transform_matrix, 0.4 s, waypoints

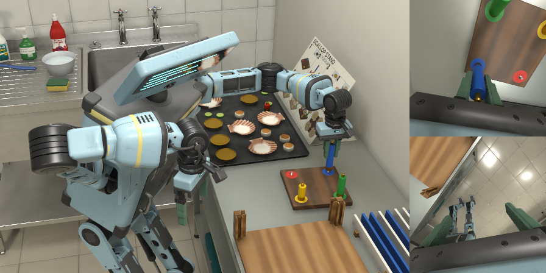R 333 -274 1190, 0 0 -100, 0 -100 0, 110. L 551 359 1000, 1 0 -100, -83 -55 0, 23. Base. Camera 807 -1209 2092, -35 76 -55, 91 42 -1
right matrix: 1.000 0.001 0.000 0.333 0.001 -1.000 -0.001 -0.274 0.000 0.001 -1.000 1.190; gripper: 0.110
left matrix: 0.551 -0.834 0.009 0.551 -0.834 -0.551 -0.004 0.359 0.008 -0.005 -1.000 1.000; gripper: 0.023
base: 0.000 0.000 0.000

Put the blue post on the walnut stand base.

left matrix: 0.551 -0.835 0.007 0.551 -0.835 -0.551 -0.005 0.359 0.008 -0.003 -1.000 0.990; gripper: 0.013
